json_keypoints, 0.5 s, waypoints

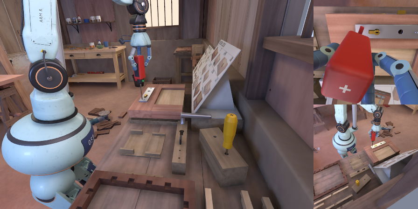R 321 166 247, -1 0 -100, 71 71 -1, 26, tips 0 -47 146, 10 3 147, 1 5 143. Base. Camera 333 -657 417, 5 91 -42, 100 -8 -6
{"arm": {"points": [322.4, 166.8, 367.0, 305.1, 150.3, 247.3, 337.2, 182.6, 246.8], "thumb": [0.0, -47.2, 145.8], "index": [9.6, 3.2, 147.2], "middle": [1.3, 4.8, 143.0]}, "base": [0.0, 0.0, 0.000]}

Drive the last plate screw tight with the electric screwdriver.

{"arm": {"points": [321.1, 166.4, 373.8, 301.1, 147.0, 253.9, 339.6, 185.8, 253.6], "thumb": [0.0, -14.7, 136.6], "index": [-27.9, -15.7, 113.7], "middle": [25.8, -14.5, 116.3]}}
